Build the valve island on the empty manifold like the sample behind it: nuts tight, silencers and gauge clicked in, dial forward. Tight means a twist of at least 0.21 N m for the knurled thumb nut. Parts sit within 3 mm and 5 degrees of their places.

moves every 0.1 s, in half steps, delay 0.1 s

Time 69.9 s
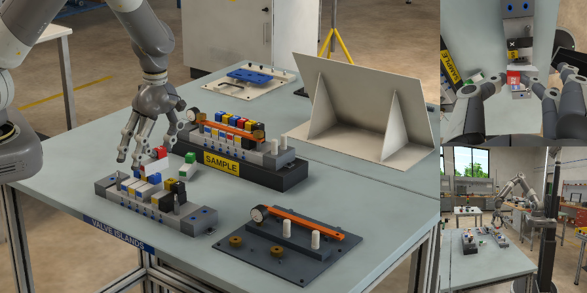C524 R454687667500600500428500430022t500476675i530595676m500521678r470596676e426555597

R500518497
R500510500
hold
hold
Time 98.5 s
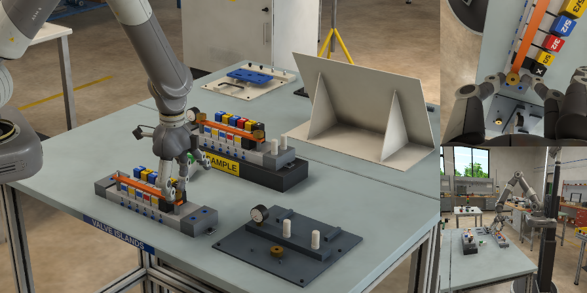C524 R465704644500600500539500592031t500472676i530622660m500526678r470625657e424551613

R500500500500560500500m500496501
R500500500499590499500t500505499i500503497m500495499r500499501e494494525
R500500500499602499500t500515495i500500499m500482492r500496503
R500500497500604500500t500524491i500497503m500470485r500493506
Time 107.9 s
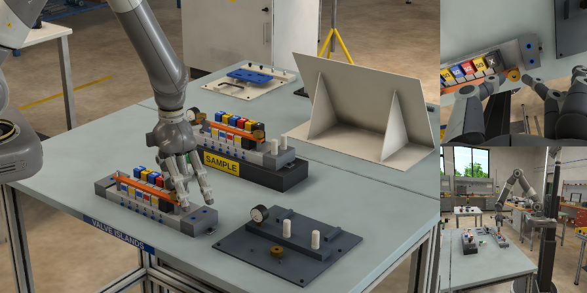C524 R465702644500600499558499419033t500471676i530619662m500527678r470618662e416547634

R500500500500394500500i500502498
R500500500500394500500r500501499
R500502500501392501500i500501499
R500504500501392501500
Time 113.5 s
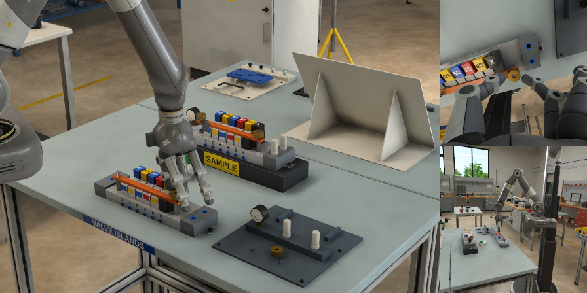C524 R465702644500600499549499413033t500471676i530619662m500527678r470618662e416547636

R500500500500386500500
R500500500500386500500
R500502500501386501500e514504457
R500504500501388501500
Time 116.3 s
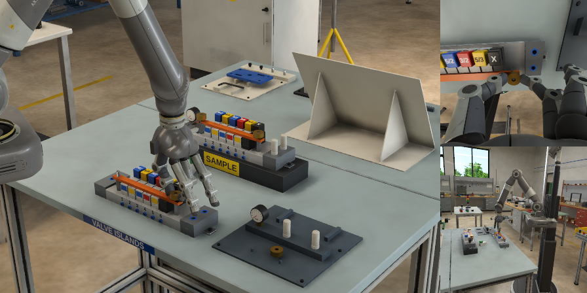C524 R465705644500600500562500422021t500477675i530604672m500521677r470605672e419549634

R497498500499600501500r500494503
R497498500499600499500i500499500r500494503
R496498498499598499500
R496500498500598500500e490504531
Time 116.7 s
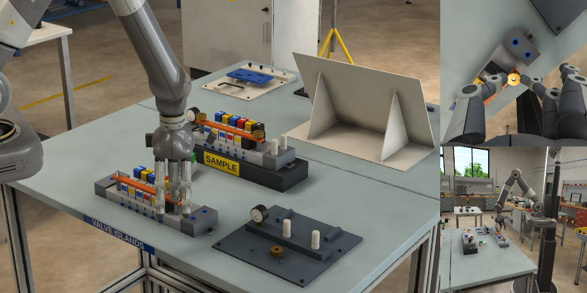C524 R465705644500600500490500400021t500477675i530599675m500521677r470597675e417549643

R496500501500600500500i500497501m500466483
R496498501500600500500
R496498501500600500500
R496500501500600500500i500497501
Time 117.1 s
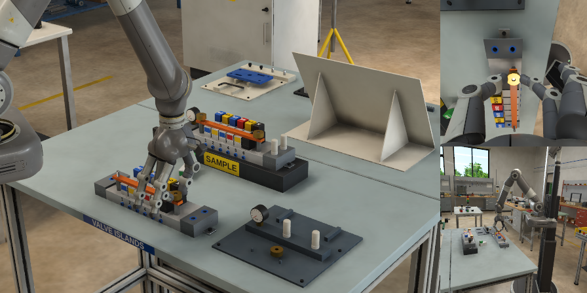C524 R465705643500600500431500428021t500477675i530597675m500521677r470595676e415551651

R496500501500598500500e486512541
R497498503500592500500
R497498503499556501500
R497498503500518500500
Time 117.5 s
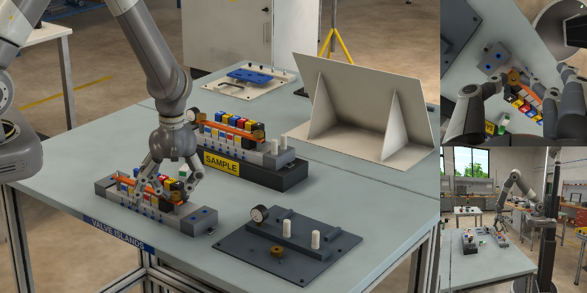C524 R465705643500600500400500500021t500477675i530594676m500521677r470595676e412554660

R497500503500502500500
hold
hold
R497496503t500517494m500473489
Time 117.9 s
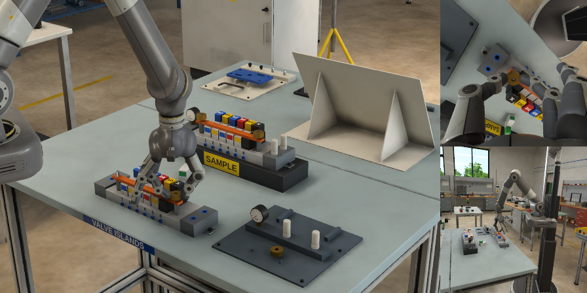C524 R465705643500600500400500504021t500477675i530594676m500521677r470595676e411554661

R497494503500488500500t500506498m500491497
R497492503501448501500t500499500m500501500
R497488503501406501500t500498500m500502500
R499486501500386500500t500498500m500503500
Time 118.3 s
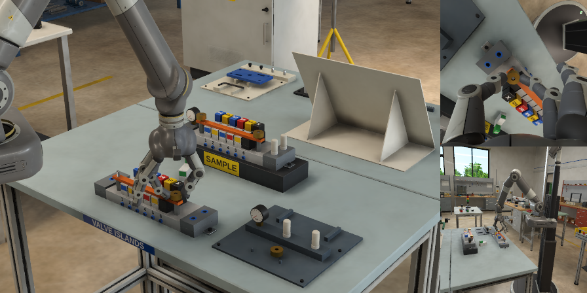C524 R465704644500600500402500479025t500474676i530594676m500522678r470595676e412553659

R499488499500384500500t500498499e506478445
R500492500500384500500i500502499m500502500r500502499e509482445
R501494499501386501500t500498500i500515492m500502500r500515492
R500498500501386501500i500520489m500502500r500522487
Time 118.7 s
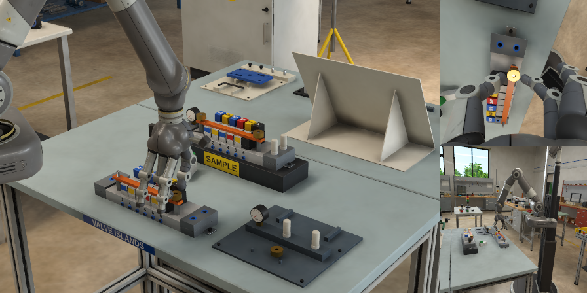C524 R465702644500600500455500411029t500473675i530595676m500525678r470596676e413549648

R500500500500386500500t500498501i500517490r500522486
R500500500500388500500i500515490m500502500r500514489
R501498501501388501500i500512491r500509493
R501498501501388501500i500509493r500505495
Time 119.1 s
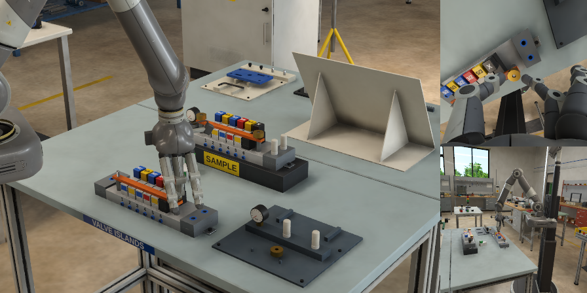C524 R465702644500600499529499404032t500471676i530615665m500527678r470619662e415547639

R500500500500386500500r500504497
R500500500500386500500i500502498
R500500500501388501500r500501499
R500502500501388501500
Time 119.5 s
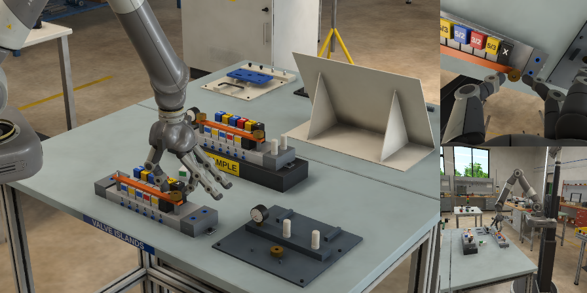C524 R465702644500600499592500461034t500471676i530624658m500528678r470625657e417547631

R500506500500388500500i500503497
R500508500500386500500r500504497e517508460
R499508501501386501500r500503497
R500510500501388501500r500503497
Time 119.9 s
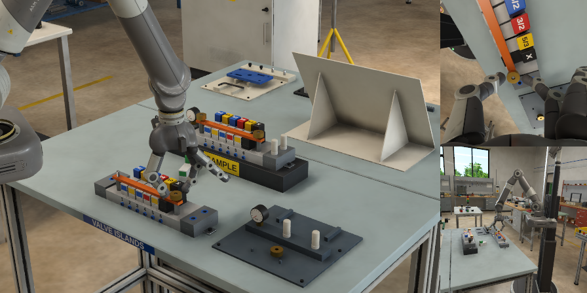C524 R465703644500600500584500555034t500471676i530622659m500528678r470623659e420548623

R500510500500396500500
R500506500500436500500
R500502500500478500500
R500500500
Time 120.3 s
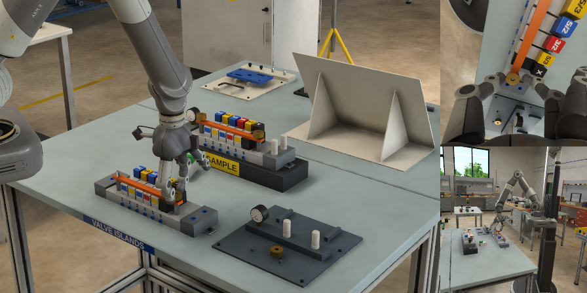C524 R465704644500600500537500593034t500471676i530622659m500528678r470624657e424550617

hold
Rt500505500i500503498m500497501
R500500500500506500500m500496501
R500500500500510500500t500505500m500496500
R500500500500518500500t500499500m500494500
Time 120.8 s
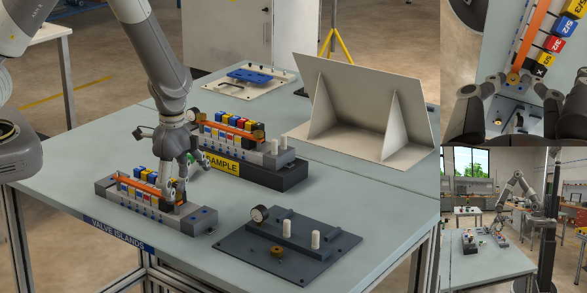C524 R465705644500600500539500592029t500473676i530624658m500525678r470624657e424550617

R500500500500528500500t500506498i500499501m500491497r500499501
R500500500500558500500t500515495i500494505m500480492r500493506
R500500500500586500500t500524490i500493506m500469485
R500500500500598500500t500524490i500492506m500467484r500492506
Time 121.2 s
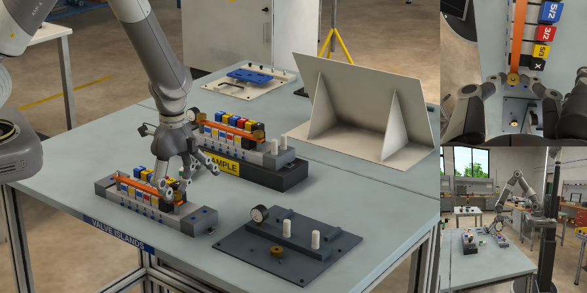C524 R465705644500600500561500579023t500475676i530623658m500521678r470623658e423549619

R500498500500600500500t500524490i500492506m500467484r500492506
R500498500500600500500i500492506r500492506
R500498500499600499500t500523491i500492505r500492505
R499498499499600499500i500492505r500492505
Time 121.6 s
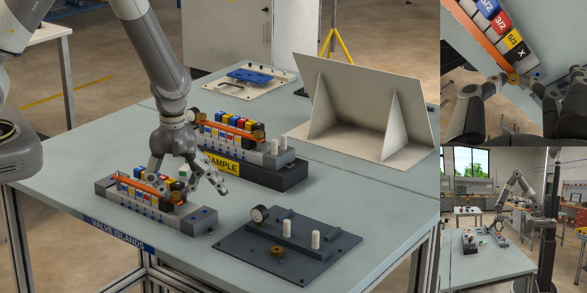C524 R465705644500600500600500506021t500477675i530612667m500521677r470612667e421549626

R499498499500600500500t500522491i500492505m500467485r500492505
R499498499500598500500i500492505m500468485r500492505
R499498499500598500500i500492505r500492505
R497498500500600500500t500521492i500493504m500469486r500494503e492500527
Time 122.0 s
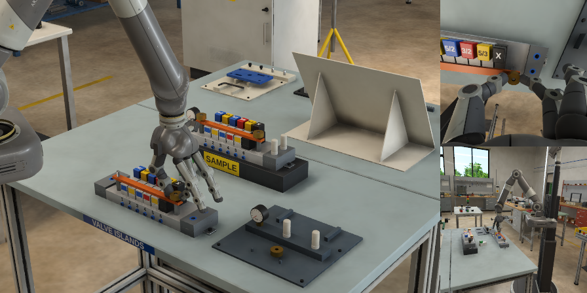C524 R465705644500600500576500435021t500477675i530602673m500521677r470602673e419549634

R497498500500600500500
R496498498500600500500t500520492i500498501
R494498500499600501500i500499500r500498501
R496498501499600501500m500470487r500498501
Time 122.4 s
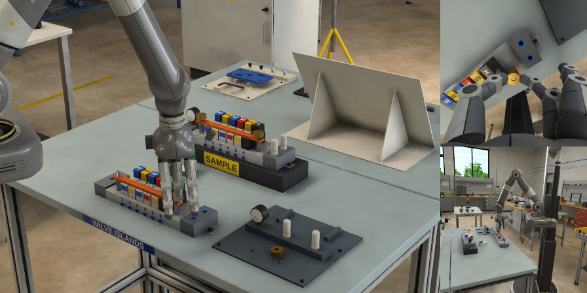C524 R465705644500600500519500402021t500477675i530597676m500521677r470597675e417549641

R496498501500598500500
R496498501500598500500t500519493i500498501m500471487
R496498501500600500500r500499500
R494498503500600500500
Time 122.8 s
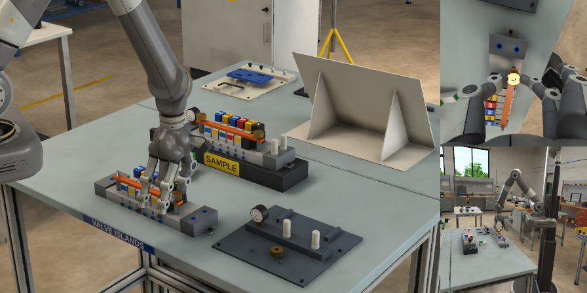C524 R465705643500600500438500422021t500477675i530596676m500521678r470596676e415551650

R494498503500600500500m500472488r500499500e486510538
R496498504500600500500t500518493
R496498504500592500500
R496498504500556500500m500474489
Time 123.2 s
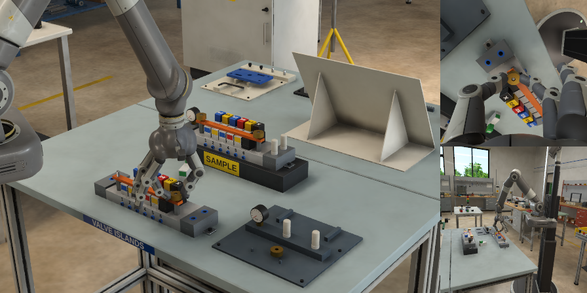C524 R465705643500600500403500478022t500476676i530595677m500521678r470594676e412553659

R497498503500518500500
hold
Rt500517493m500475489
Rt500513495m500481492
Rt500505499m500493498
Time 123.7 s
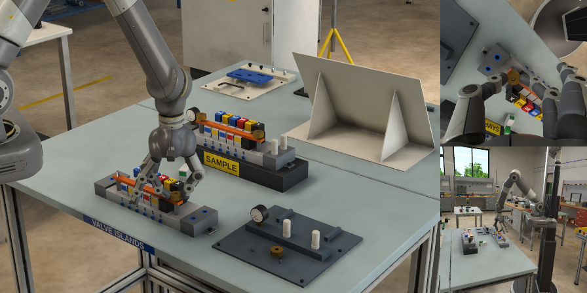C524 R465705643500600500400500503022t500476676i530595677m500521678r470594676e411555662

Rt500499500m500501500
Rt500498500m500502500
Rt500497500m500503500
Rt500496500m500504500
Rt500488499i500515492m500512500r500515492
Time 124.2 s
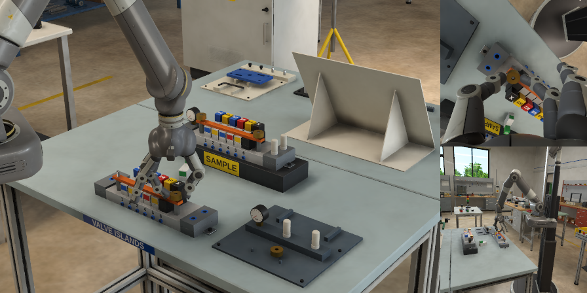C524 R465704644500600500400500503028t500473676i530595677m500524678r470594676e411555662

Rt500486499i500522487m500514500r500517491
Rt500489500i500522486m500511500r500517490
Ri500514490r500516489
Rt500498500i500510492r500514490
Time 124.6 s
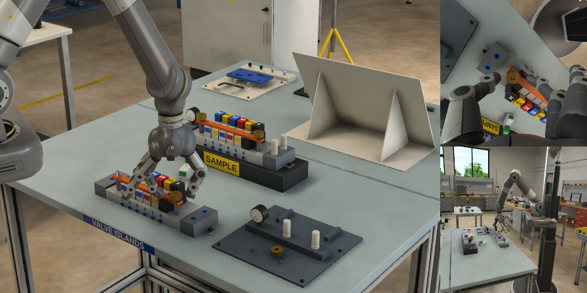C524 R464705644500600500400500502054t500461676i530616664m500537678r470611667e411554662

Rr500510492
Ri500504496r500505495
R500496500i500502498
R500492500r500502498
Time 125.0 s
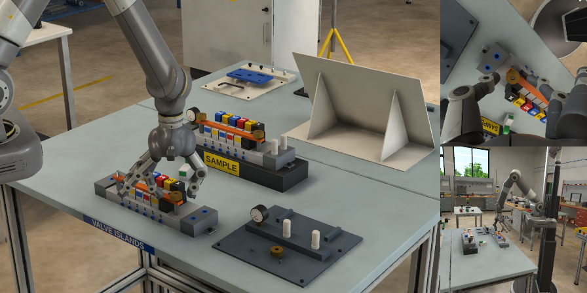C524 R464704644500600500400500502056t500459676i530623658m500538678r470623658e411554662

R500484500i500501499
R501476499500502500500
R515468489500504500500
R532466478500508500500
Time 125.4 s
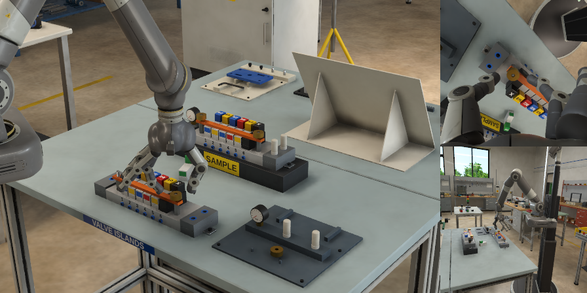C524 R465701644500600500400500503056t500459676i530624657m500538678r470625656e408553662

R558476462500516500500
R578490449499522501500
R590500441500524500500
R593502438500524500500e568540482
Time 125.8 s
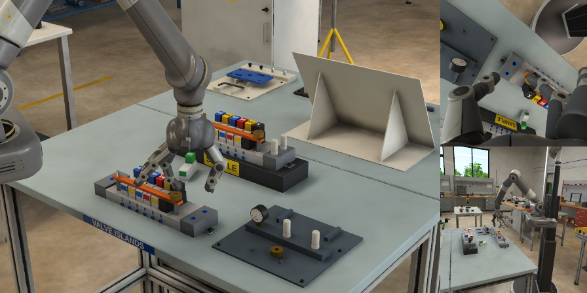C524 R476696636500600500401500514056t500459676i530624657m500538678r470625656e413555661

R593500438500524500500
R591498439501524499500
R591500439500524497500
R593500438499524499500
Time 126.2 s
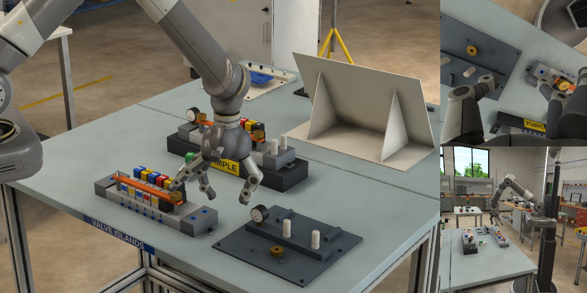C524 R496696623499600500405499532056t500459676i530624657m500538678r470625656e428565657

R591502439499524499500
R588506442500524497500
R572530451500520497500
R552554465500514497500
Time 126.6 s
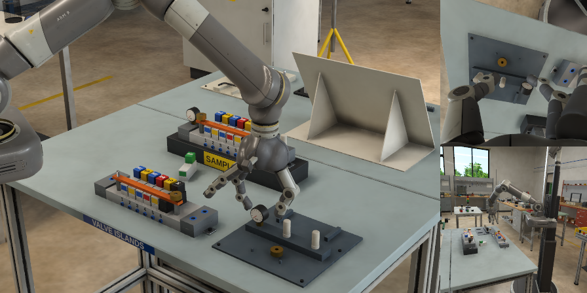C524 R516697610499600500413499549056t500459676i530624657m500538678r470625656e442579651

R526560484
R507552496
R499534501500500497500
R499520501
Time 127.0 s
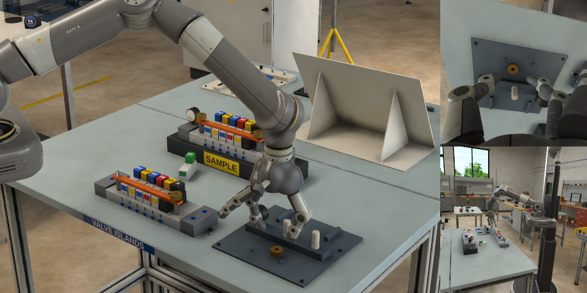C524 R524709605499600500416499555056t500459676i530624657m500538678r470625656e449590647

R499510501
hold
hold
hold
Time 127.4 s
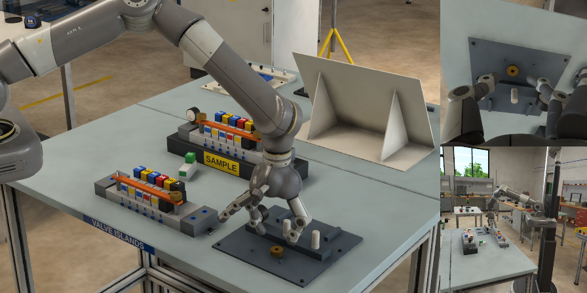C524 R523711605500600500416500555056t500459676i530624657m500538678r470625656e450591647

hold
R501516499t500508500m500492500
R501532499t500512500m500488500
R501540499500502500500t500512500m500488500
R501538501t500512500m500488500
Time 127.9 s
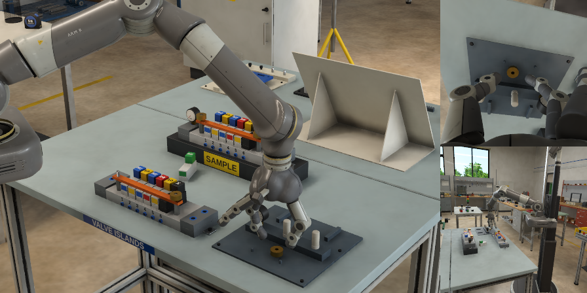C524 R524715605500600500416500555045t500464676i530624657m500533678r470625656e451594647

R500528500t500502500m500497500r500500501
R500516500t500506498i500497503m500491497r500497503
Rt500501500i500501500m500498500r500500501
Rt500507498i500497502m500490497r500497503
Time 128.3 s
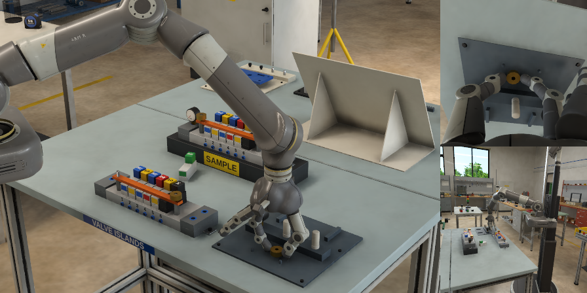C524 R524721605500600500417500555028t500473676i530624657m500523678r470625657e452598646

Rt500511497i500492506m500483495r500494505
Rt500515495m500479492r500491508
Ri500492506r500491507
Ri500492505m500480492r500492506
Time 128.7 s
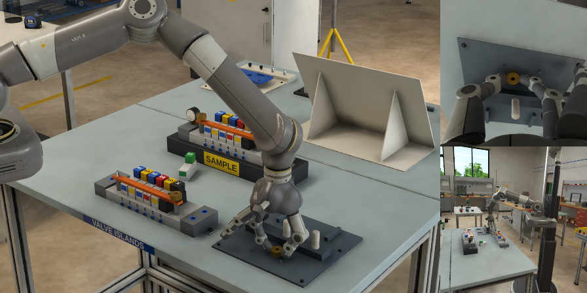C524 R524721605500600500417500555023t500474675i530617662m500521677r470619662e452598646

Ri500492505r500492506
Ri500492505r500492505
Ri500493504
Ri500493504r500497502
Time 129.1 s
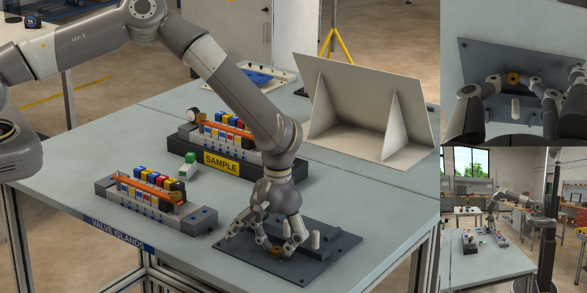C524 R524721605500600500417500555023t500475675i530609668m500521677r470611668e452598646

R500498500i500493504r500495503
R499488501
R499474501i500495503r500498501
R499454501i500495503r500499500
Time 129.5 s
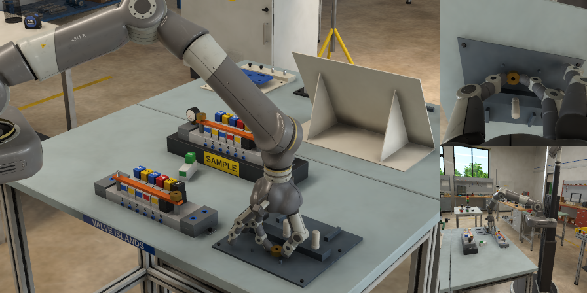C524 R524720605500600500417500555023t500475675i530601673m500521677r470603673e452597647

R496434501500496500500
R490416507500480500500i500496502r500498501
R481412515501460501500i500498501r500496502e465426495
R468434524500436503500e464428490
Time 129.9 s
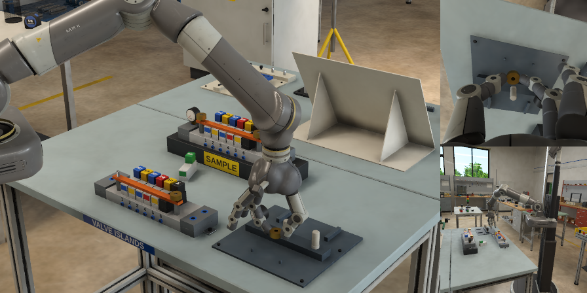C524 R523707606500600500413500550023t500475675i530596676m500521677r470602673e448587647

R459462530499416501500
R454486535500406500500
R452496537501404501500r500498501
R451498535500404503500
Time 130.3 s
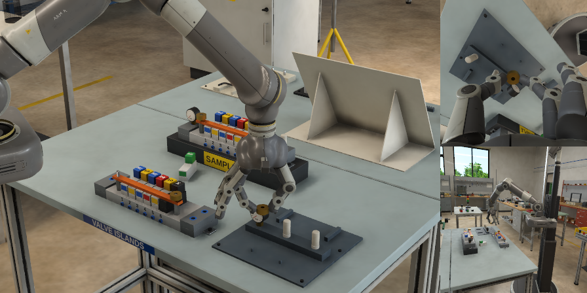C524 R514697612501600500400501493023t500475675i530595676m500521677r470598675e439572645

R454498535499402501500
R452498537500402500500
R451498535501404501500
R452498534501404501500
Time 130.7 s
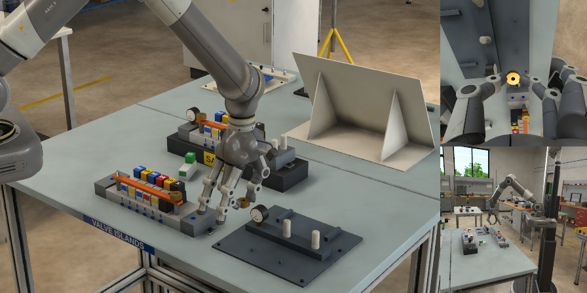C524 R504697620501600499432500427023t500475675i530595676m500521677r470597676e432562641

R454498535501404501500e474466469
R452498537499404501500e475470471
R451498535501404501500e477474475
R452500534501404501500e478476477
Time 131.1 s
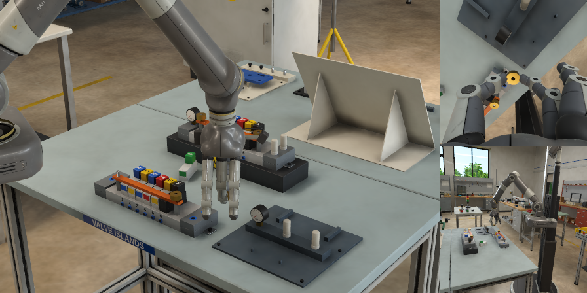C524 R493696627501600499499499400023t500475675i530595676m500521677r470597676e426554635

R454500535501404501500
R454498535501404501500
R452498534501404501500
R452498534500404500500
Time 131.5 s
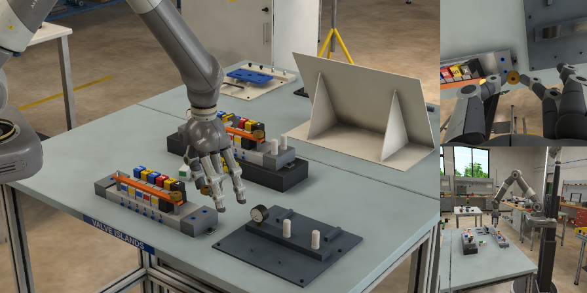C524 R483696635500600500567500426023t500475675i530595676m500521677r470597676e421550631

R452498537500404500500
R451498535500404503500
R454498535501404501500
R452500534501404501500
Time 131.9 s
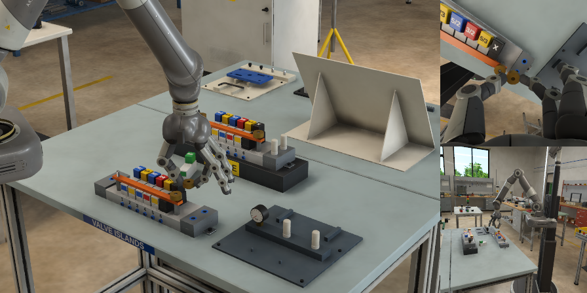C524 R472696643500600500600500491023t500475675i530595676m500521677r470597676e417546628

R452500534500404500500
R454498535500404500500
R452498537501404501500
R452498534501404501500
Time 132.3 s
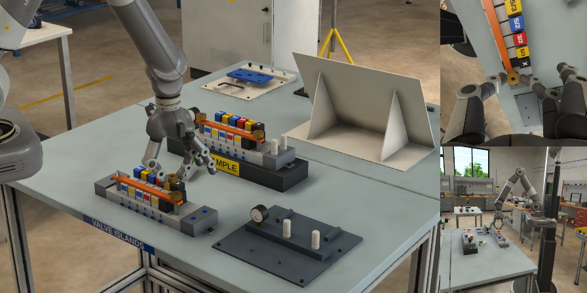C524 R462696651500600500579500561023t500475675i530595676m500521677r470597676e414544625

R452500534500404500500
R452500537500404500500
R452500537501404501500
R452498534501404501500
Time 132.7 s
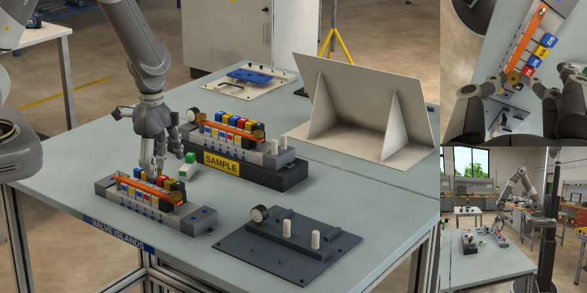C524 R451696658500600500517500599023t500475675i530595676m500521677r470597676e412542624

R454498532500404500500
R454498535500406500500
R452500537500406500500e506504495
R454500535501404501500
